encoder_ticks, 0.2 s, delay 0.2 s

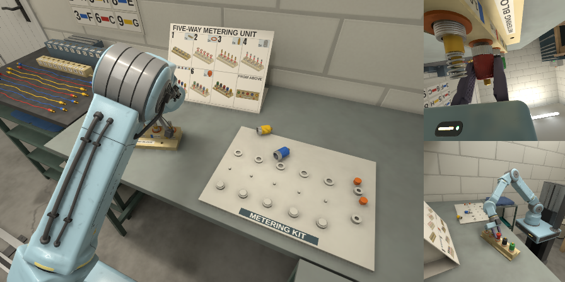R joints 15 44 33 98 17 55 -127, 568 203 78, -12 70 -70, -99 -17 0, 28. Torso joints 446. Base. Camera 118 -313 599, 63 33 -70, 42 -91 -5
2215,2550,2428,3161,2246,2676,607,28,446,0,0,2048

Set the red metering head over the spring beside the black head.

2216,2549,2429,3164,2247,2673,606,43,446,0,0,2048
